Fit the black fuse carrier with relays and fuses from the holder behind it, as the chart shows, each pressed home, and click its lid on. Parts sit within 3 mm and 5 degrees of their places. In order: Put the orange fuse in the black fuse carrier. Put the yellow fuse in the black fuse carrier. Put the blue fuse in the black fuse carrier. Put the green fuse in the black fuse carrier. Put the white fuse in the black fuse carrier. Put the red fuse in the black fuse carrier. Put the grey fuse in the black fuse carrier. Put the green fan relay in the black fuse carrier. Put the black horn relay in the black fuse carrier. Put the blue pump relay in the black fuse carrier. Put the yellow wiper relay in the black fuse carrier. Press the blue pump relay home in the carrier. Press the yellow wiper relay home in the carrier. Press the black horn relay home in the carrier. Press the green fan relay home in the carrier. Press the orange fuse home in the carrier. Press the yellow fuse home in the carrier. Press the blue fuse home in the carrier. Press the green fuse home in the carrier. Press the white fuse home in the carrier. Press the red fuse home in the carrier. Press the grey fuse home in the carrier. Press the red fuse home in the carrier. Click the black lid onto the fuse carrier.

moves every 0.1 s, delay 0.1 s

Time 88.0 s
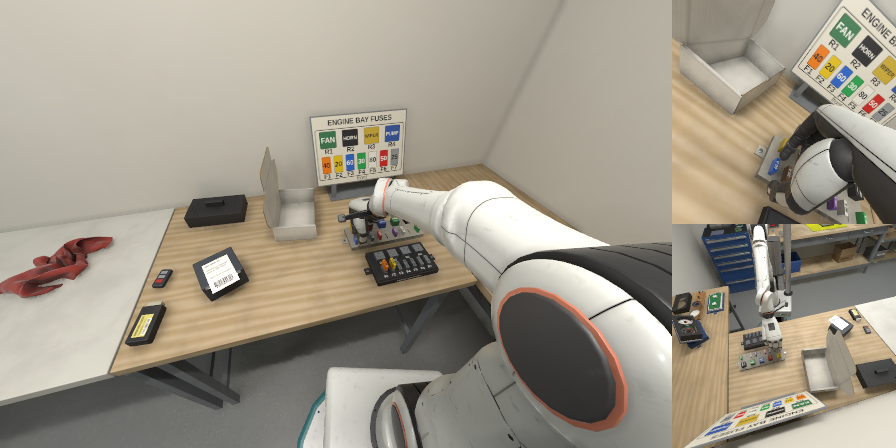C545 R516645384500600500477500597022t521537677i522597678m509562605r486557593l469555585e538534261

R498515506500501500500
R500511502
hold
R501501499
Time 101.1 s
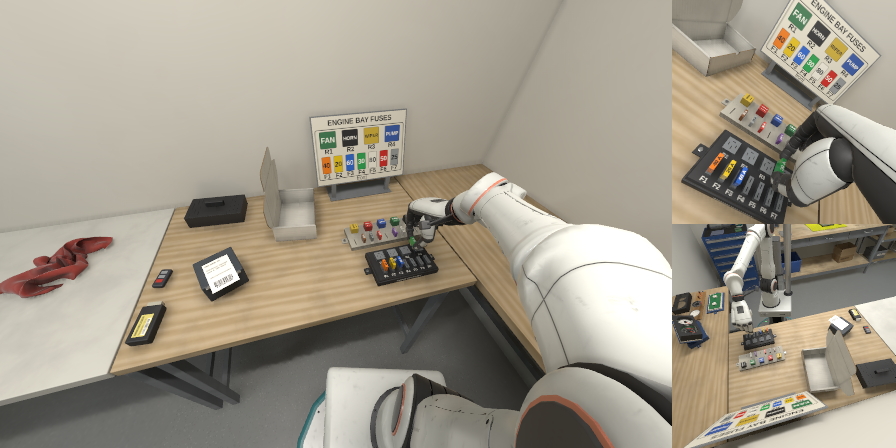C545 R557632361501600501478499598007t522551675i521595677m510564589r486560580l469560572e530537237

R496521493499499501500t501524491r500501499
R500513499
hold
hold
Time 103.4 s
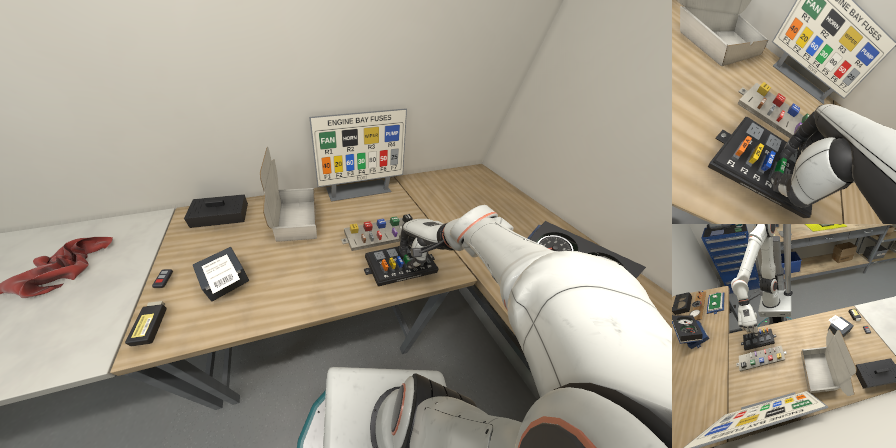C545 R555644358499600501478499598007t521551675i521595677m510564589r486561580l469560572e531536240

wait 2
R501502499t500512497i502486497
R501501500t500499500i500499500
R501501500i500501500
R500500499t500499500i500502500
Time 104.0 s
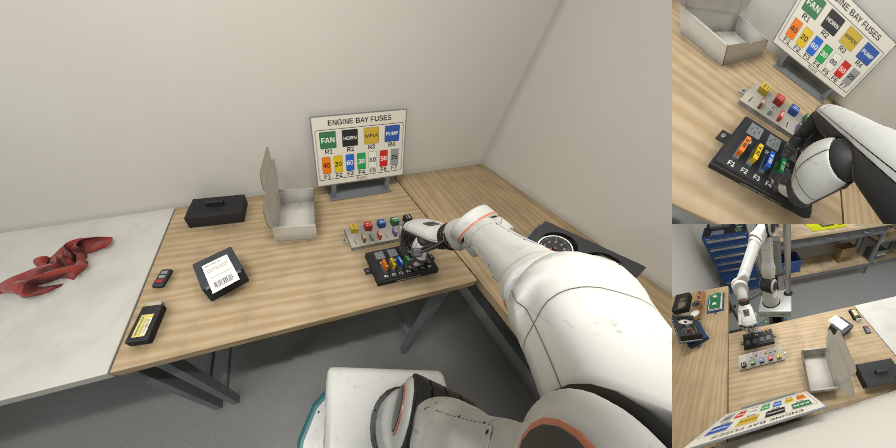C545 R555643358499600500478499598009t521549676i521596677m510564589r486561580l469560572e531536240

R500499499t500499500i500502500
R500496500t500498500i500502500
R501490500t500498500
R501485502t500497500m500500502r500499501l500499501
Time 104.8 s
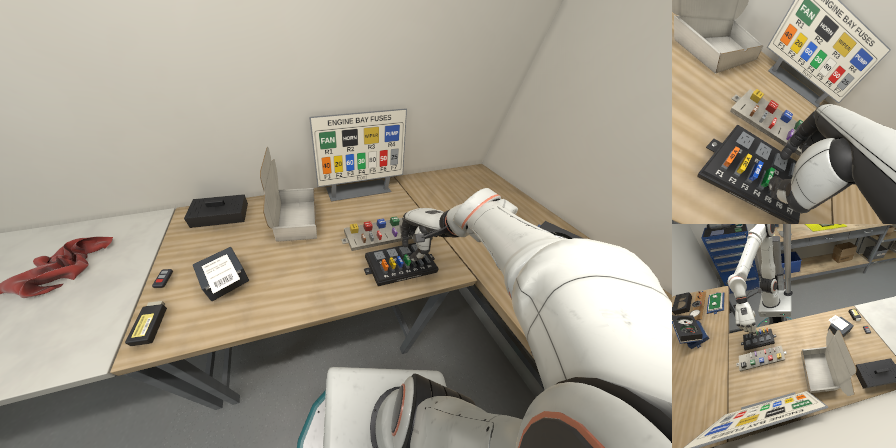C545 R556635365499600500478500598020t521539676i521599678m510562596r486559584l469556577e534535246

R510499552r500499507
R510501552501499499500t501499500m500500503l501500502
R509509547m500500503r500500502l501500502
R506517537r500500502l501500502
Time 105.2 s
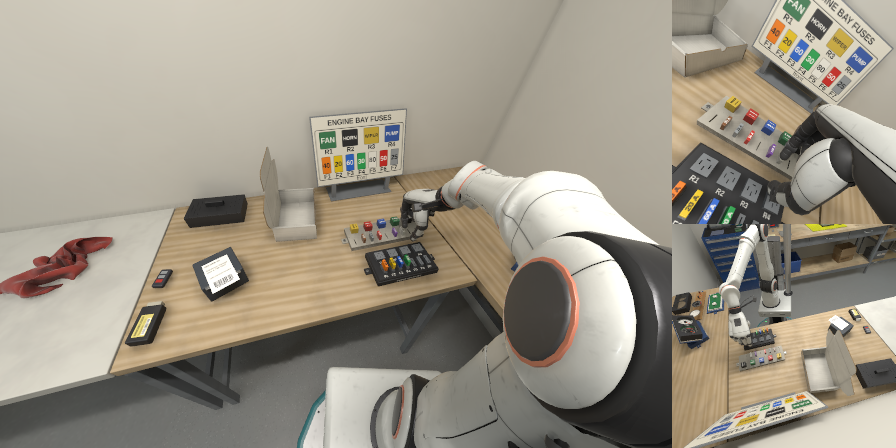C545 R560636387500600499477501597023t521537677i521598679m509563601r486558592l469556581e542535267

R503520521m500500502l500500502
R502518507m500499502l500500503
R501511499
R500504498m500499502
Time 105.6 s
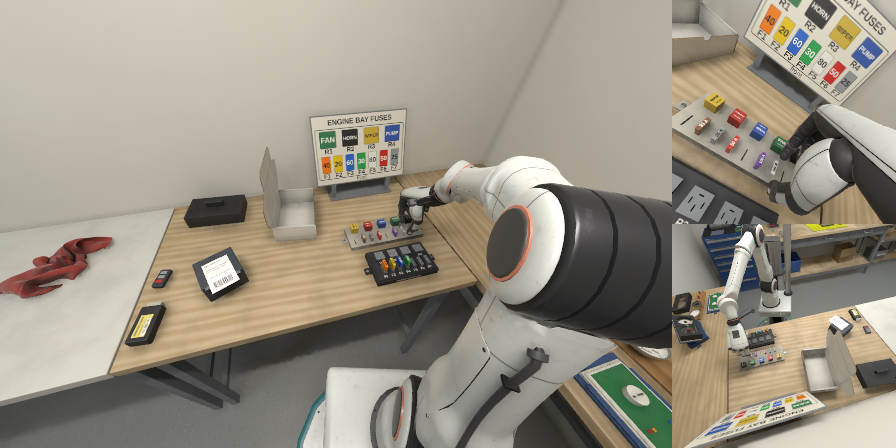C545 R561644395500600499477501597022t521536676i521598679m509563604r486558594l469556584e545536275

hold
R500499499
hold
hold
R500499499
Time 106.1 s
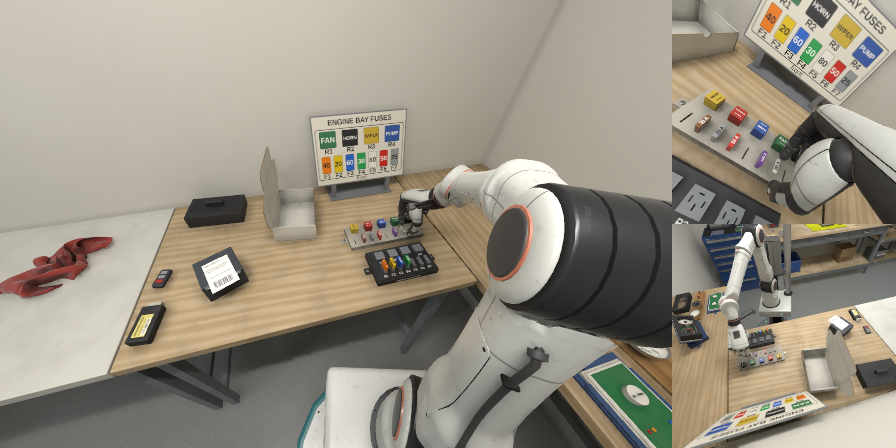C545 R561644395500600500477500597022t521536676i521598679m509562605r486557594l469556584e545536274

R500498498
hold
hold
hold
R499507504
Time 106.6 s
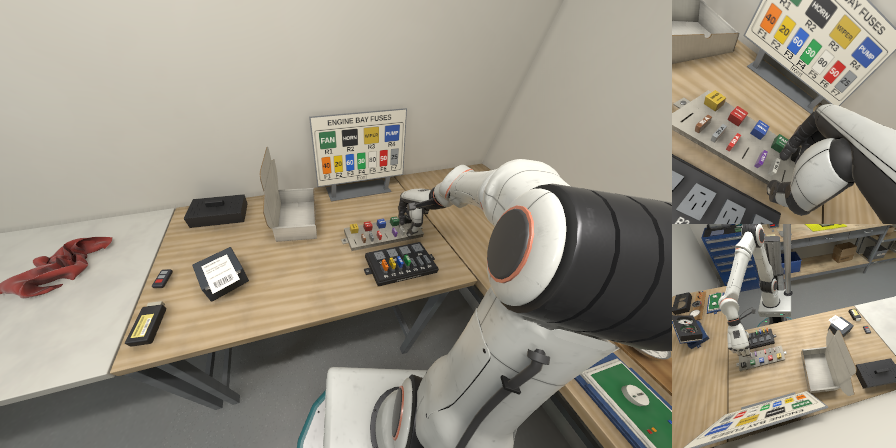C545 R561644395500600500477500597022t521536676i521598679m509562605r486557594l469556584e544536274

R498514507
R498515506
R500511502
R500505499
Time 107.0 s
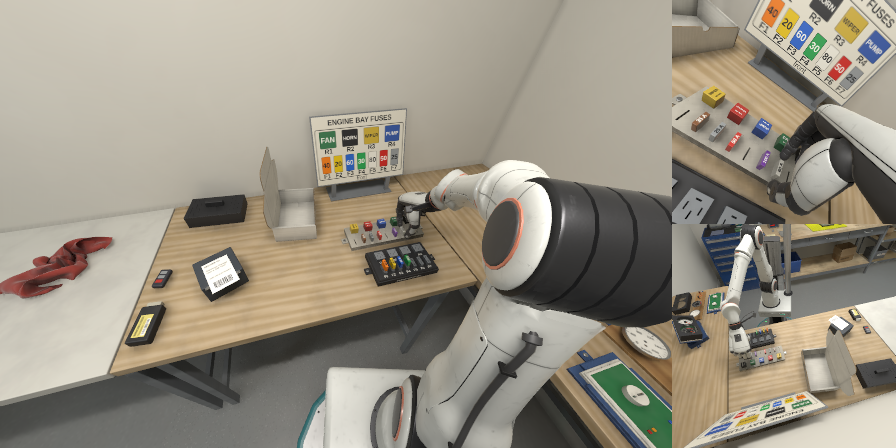C545 R561650397500600500477500597022t521536676i521598679m509562605r486558594l469556584e546537279

hold
R500499499
hold
Rt500502500i500495499
Rt500504500i501493499
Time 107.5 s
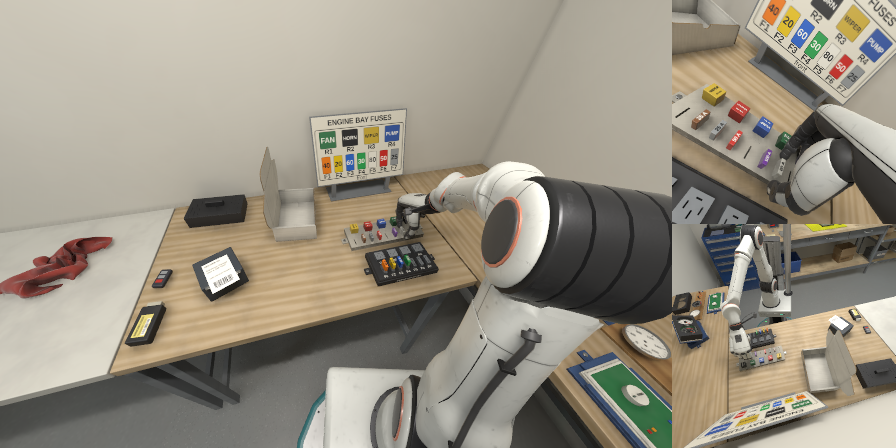C545 R561650397500600500477500597022t521536676i521598679m509562605r486558594l469556584e546537279

Rt500504500
Rt500504500i500499500
Rt500504500i500501500
hold
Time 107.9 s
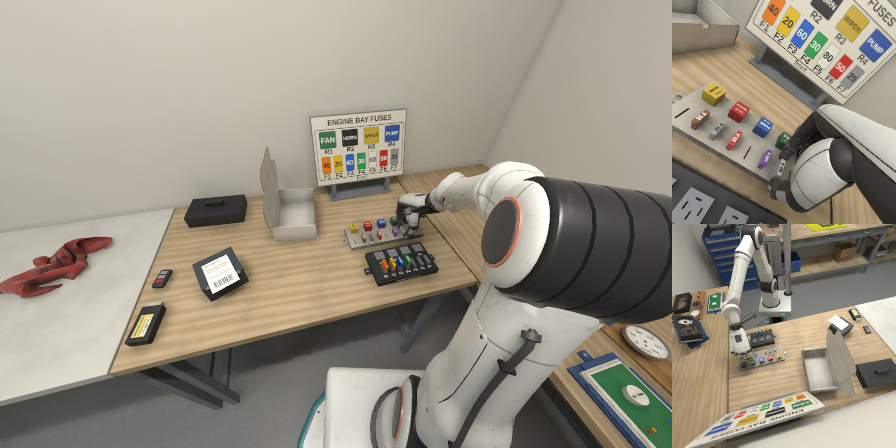C545 R561650397500600500477500597016t522541676i522594678m509562605r486558594l469556584e546537279

R500499499t500503500
Rt500503500
Rt500503500
Rt499503500
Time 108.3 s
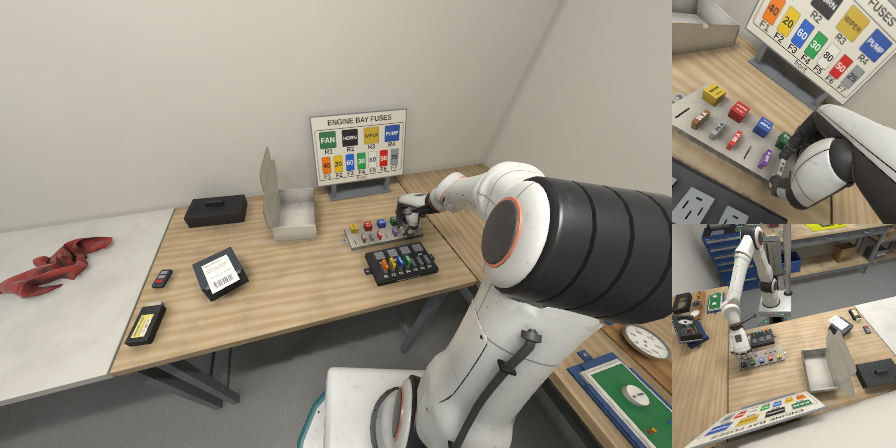C545 R561650397500600500477500597012t522545676i522595678m509562606r486558594l469556584e546537279

Rt499503500
Rt500499500i500499500
Rt501509497i501488497m500500497r500500497l501500498
Rt503519494i503478494m500499495r500500496l501501496
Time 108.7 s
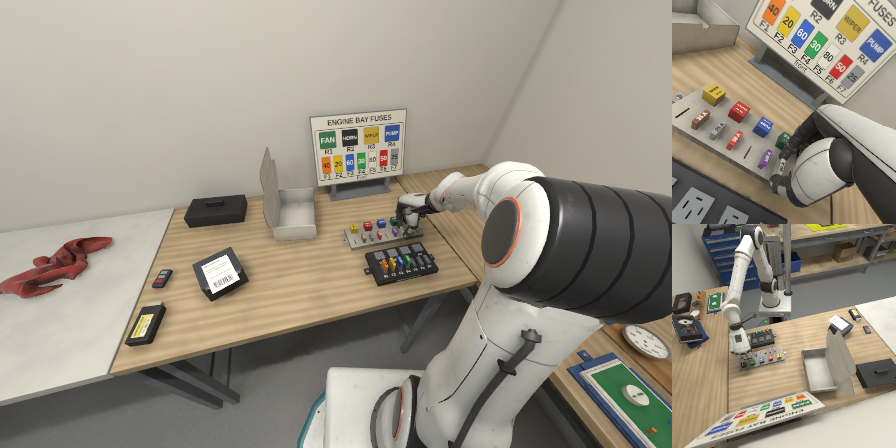C545 R561650397500600500477500597011t521546677i522595678m509562606r486557594l469556584e546537279

Rt503527490i504472491r500500496
Rm500500495r500500496l501501496
Rm500500495r500500496l501501497
Rr500500496l501501497
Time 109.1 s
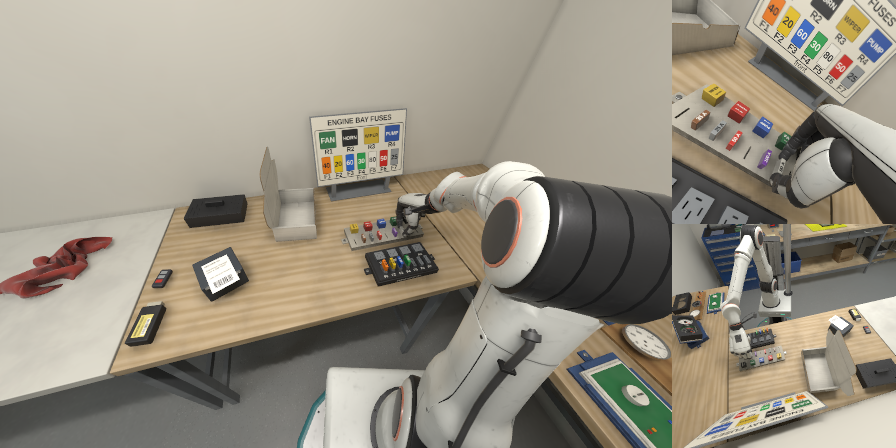C545 R561650397500600500477500597007t522549676i522593678m509562599r486557589l470557580e546537279

Rt502525491m500500496r500501496l500501497
Rm500500496r500501496l500500497
R500498499m500500496r500501496l500501497
R500492499m500500496r499501496l500501497
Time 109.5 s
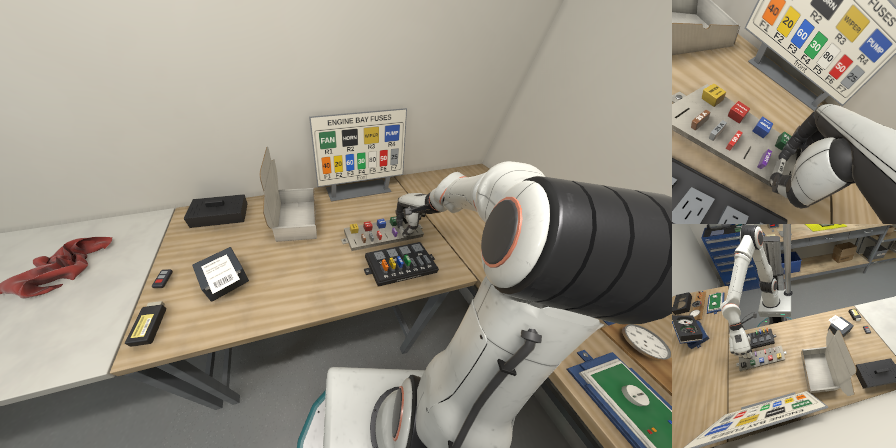C545 R561650397500600500477500597007t522549676i522593678m509562594r486558584l470558576e546537278

R500485499
R500476499m500501497r499501497l500501498
R500468497
R501462489m500502498r500502499l500500499
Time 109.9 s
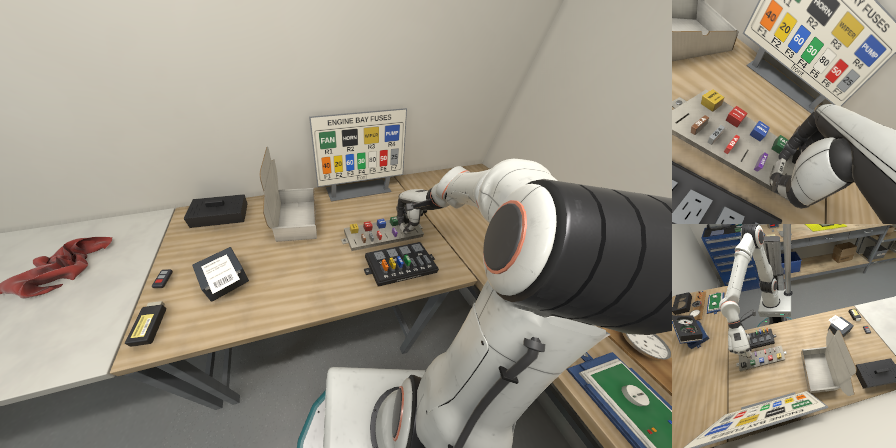C545 R561643397500600500477500597008t522549676i522593678m509562590r486559580l469560573e544536274

R501463478
R500475463
R500490450
R501499445
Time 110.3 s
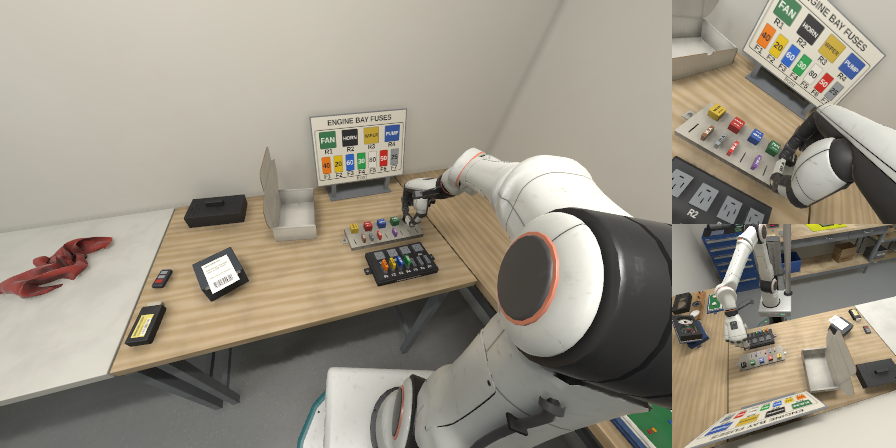C545 R561630385500600501477499597008t522549676i522593678m509564589r486561580l469560572e539534258

R501502445
R500510451
R500518459
R500523476
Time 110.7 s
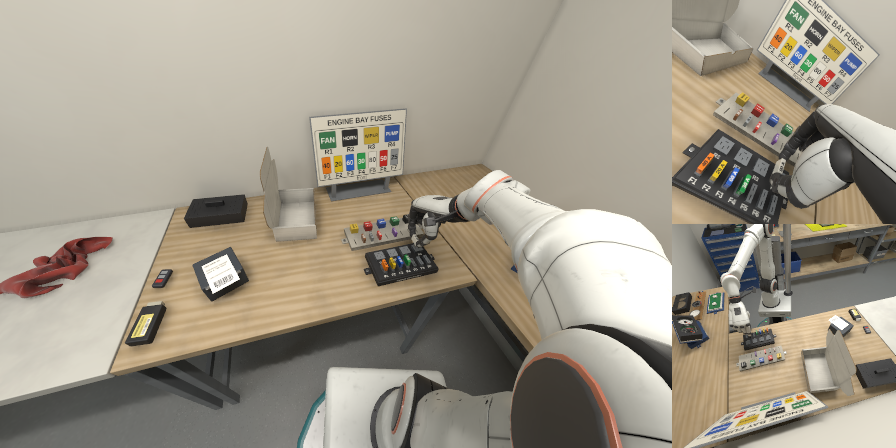C545 R561632364500600502477498597008t522549676i522593678m509564589r486561580l469560572e531536242

R501522490
R500514498
R500505500
hold
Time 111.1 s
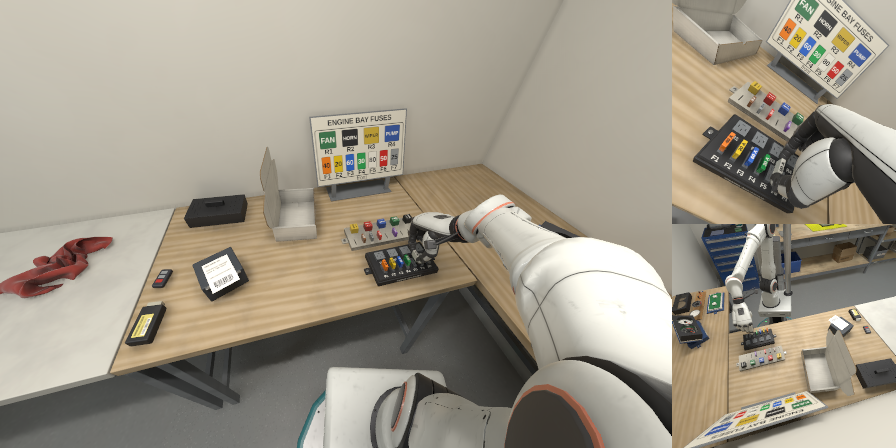C545 R561639359500600500477500597008t522549676i522593678m509564589r486561580l469560572e531536242

hold
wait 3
R500500501
hold
hold
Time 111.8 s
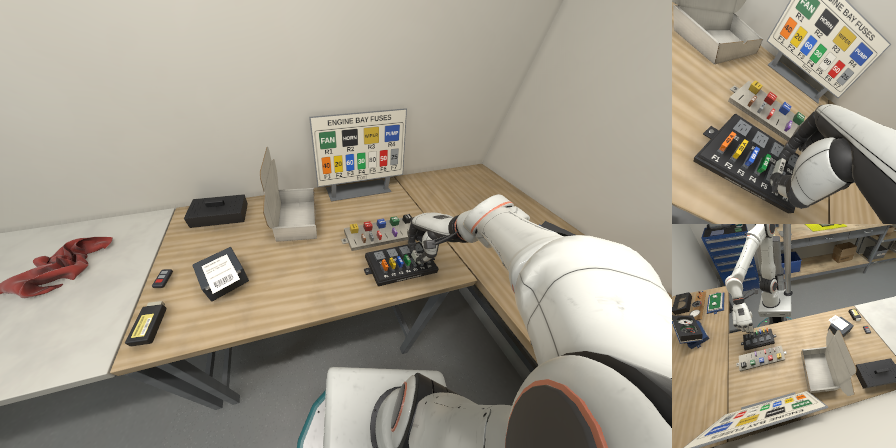C545 R561640359500600500477500597008t522549676i522593678m509564589r486561580l469560572e531535243

hold
R501502500498501499500
R501504500497503499500
R500505500
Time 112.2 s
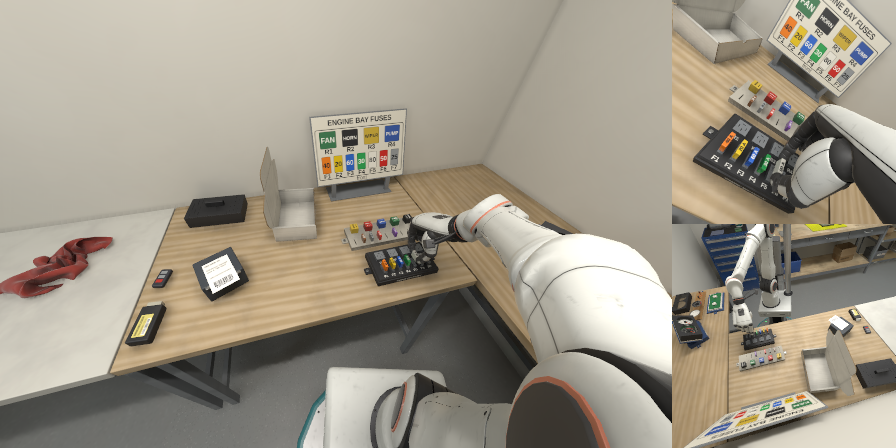C545 R562640359501600498478502598008t522549676i522593678m509564589r486561580l469560572e532535243

R500505500
R500505500
R501506499
R501507499
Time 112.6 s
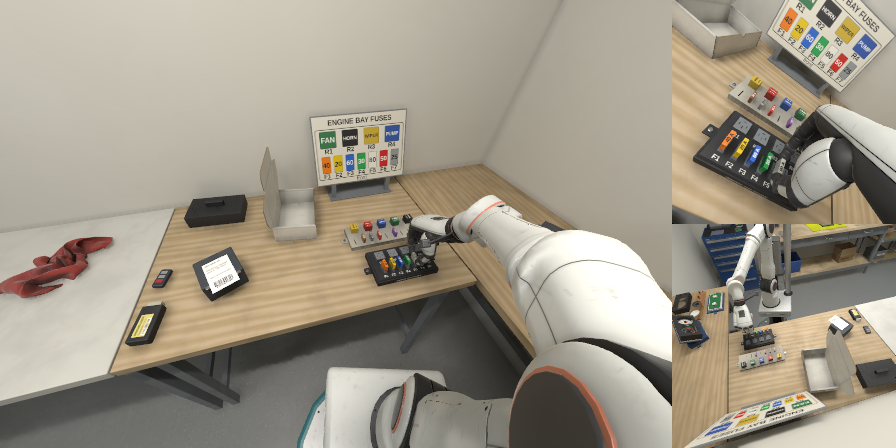C545 R562642360501600497480503598008t522549676i522593678m509564589r486561580l469560572e532535244

R500508499
R500507499499500500500
hold
hold
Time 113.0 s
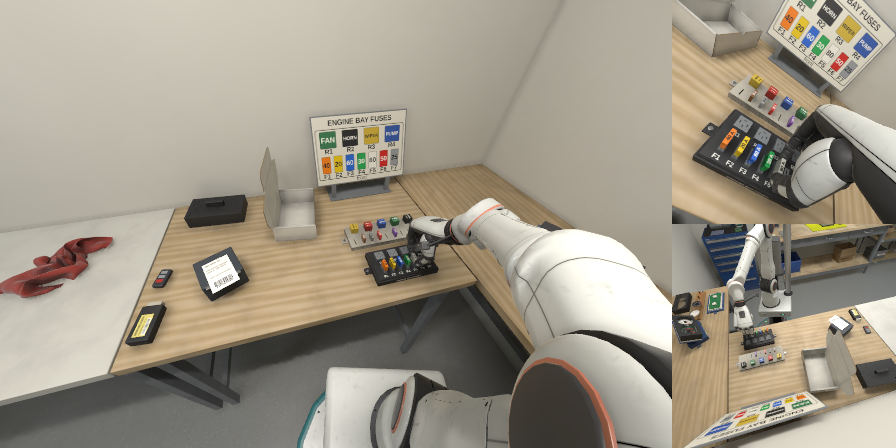C545 R562644360501600497480503598008t522549676i522593678m509564589r486561580l469560572e533535245

R500502499t503519494i503479494
R499501499t501506498i501493498
R499501500t500499500i500501500
R500500500t500499500i500501500
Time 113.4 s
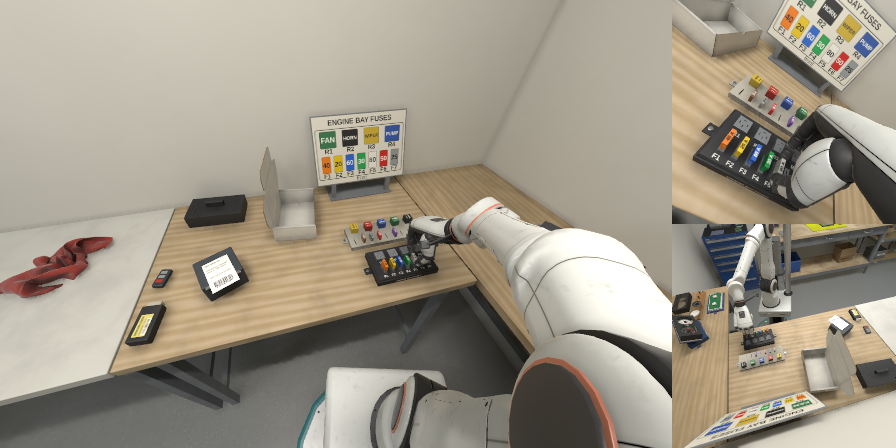C545 R561643360501600497480503598010t522547676i522594678m509564589r486561580l469560572e533535245

R500499500t500499500i500502500
R500496499t500498500i500502500
R500490500t500497500i500503500
R499485502t500497500
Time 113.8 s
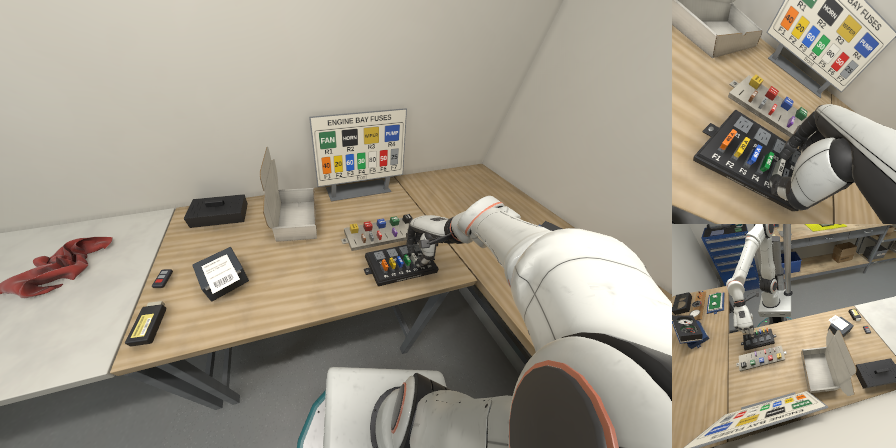C545 R561642360501600497480503598014t522545676i522597678m509564589r486561580l469560572e532535244

R493482509t500494500m500499505r500499502l501498503
R486482519t500494500i500499500m500499508r500495505l500498505
R478489530501499500500t500495501m500499508r500497509l501497508
R472496538t500497501m499500509r500499506l501498507
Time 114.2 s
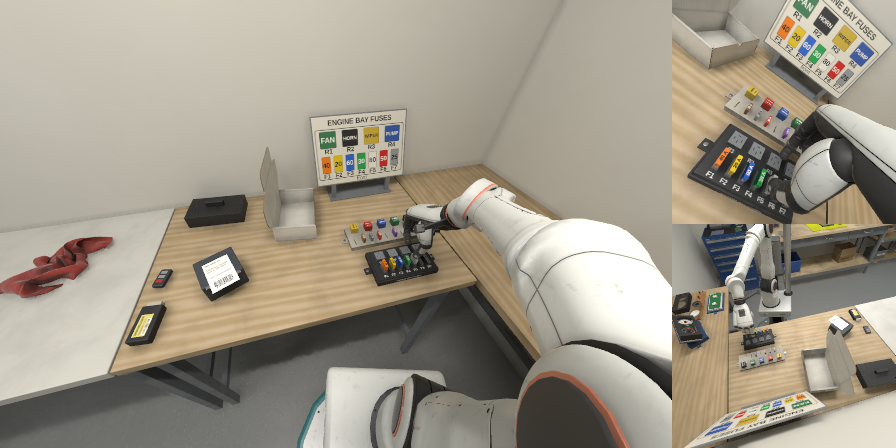C545 R555635368501600497479503598020t521538676i522597678m509563596r486557585l469557577e535535246

R469499541502499501500m499500504r500500504l501500504
R469501540502499501500t500499500m500500503r500500503l501500502
R473509535502499501500m500500503r500500503l501500503
R478518529503499501500r500500503l500500502
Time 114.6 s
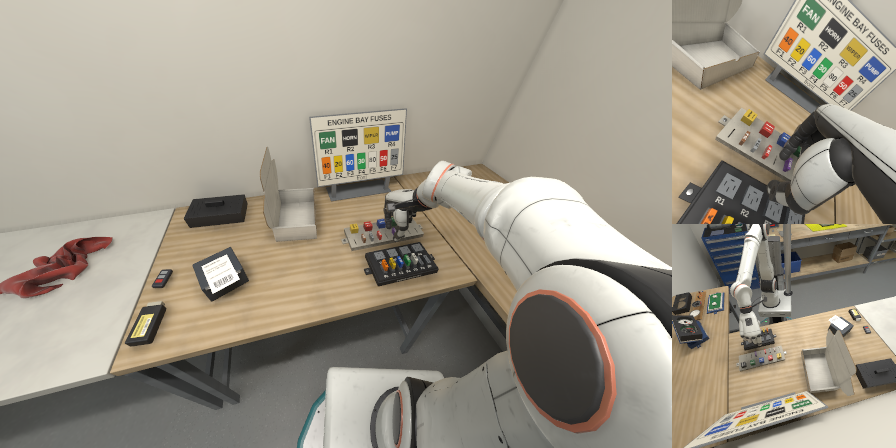C545 R542636385501600498478503597022t521537677i522597678m509562601r486557590l470556582e539534259

R487521517m500500503r500500503l500500502
R495519505m500500503l500499501
R500512499
Rr500500501
